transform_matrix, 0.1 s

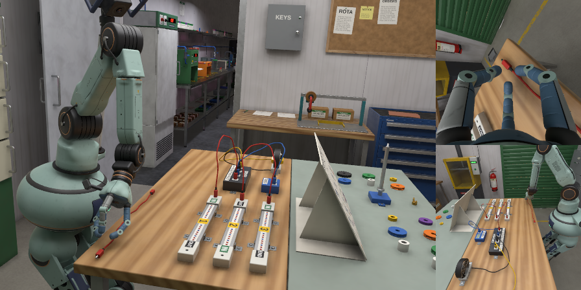R 254 -347 46, 5 -74 -67, -4 67 -74, 28, tips 0 -22 147, 19 11 147, -19 11 146. Base. Camera 754 -1245 561, -21 95 -25, 97 23 5
matrix: -0.998 -0.044 0.050 0.254 -0.067 0.671 -0.738 -0.347 -0.001 -0.740 -0.673 0.046; gripper: 0.028; thumb: 0.000 -0.022 0.147; index: 0.019 0.011 0.147; middle: -0.019 0.011 0.146
base: 0.000 0.000 0.000

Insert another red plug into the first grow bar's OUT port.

matrix: -0.997 -0.050 0.056 0.256 -0.075 0.671 -0.738 -0.352 -0.001 -0.740 -0.673 0.041; index: 0.019 0.010 0.146
